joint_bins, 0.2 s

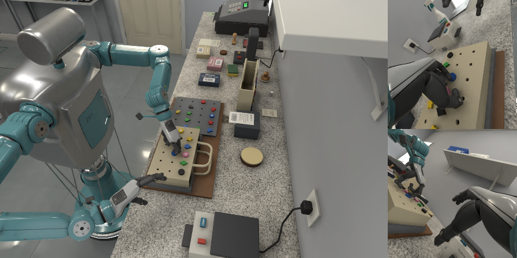R joints 10 95 -25 112 -141 -29 -139, 488 -316 154, 58 51 -63, 45 45 77, 96, tips 15 -12 123, 21 106 124, 4 106 125. L joints 96 11 -91 94 62 -62 47, 494 -84 84, -1 0 -100, -73 68 1, 16, tips 17 -24 106, 17 -67 106, 6 -44 74. Torso joints 296. Base. Camera 688 -697 859, -12 69 -72, 99 17 0

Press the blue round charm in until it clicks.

130 131 124 130 134 127 122 255 128 128 128 128 128 128 128 128 128 139 133 138 133 140 116 126 65 128 128 128 128 125 129 128 128 128 128 128 128 128
